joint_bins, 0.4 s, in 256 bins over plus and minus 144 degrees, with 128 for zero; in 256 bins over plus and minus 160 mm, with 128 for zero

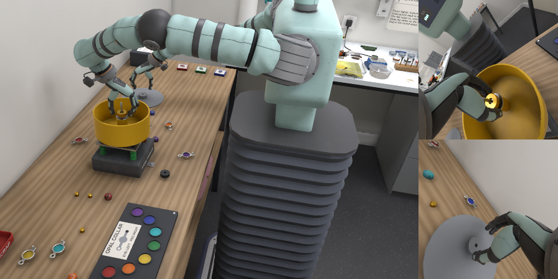R joints 34 44 -34 70 62 -53 24, 573 -330 56, 0 0 -100, 98 18 0, 50, tips 13 8 105, 18 71 106, 3 70 105. L joints 101 23 -126 53 -49 94 14, 498 96 190, 12 4 -99, 94 33 12, 38, tips 13 -14 105, 18 -64 105, 3 -64 105. Torso joints 342. Base. Camera 99 1081 822, 10 -82 -57, -98 -17 7

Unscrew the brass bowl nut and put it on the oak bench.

128 128 128 128 128 128 128 159 128 128 128 128 128 128 128 128 128 130 122 127 128 109 136 92 99 128 124 128 128 130 128 128 131 128 129 128 128 128
